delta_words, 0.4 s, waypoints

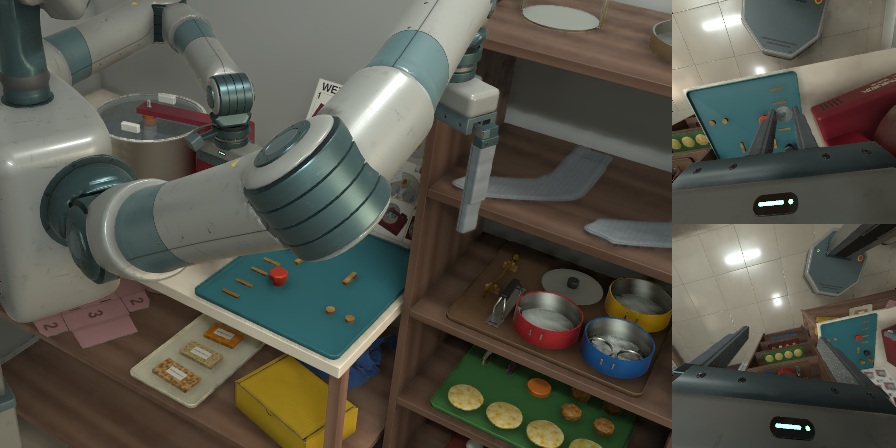R 154 515 899, 0 100 0, -60 0 80, 128. L -143 848 1345, 1 100 0, -83 0 56, 28. Base. Camera 1012, 4 53 85, 100 -7 0

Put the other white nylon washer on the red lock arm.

R down 1 L left 71 up 116 away 101 cw 2 close 15 B500500500
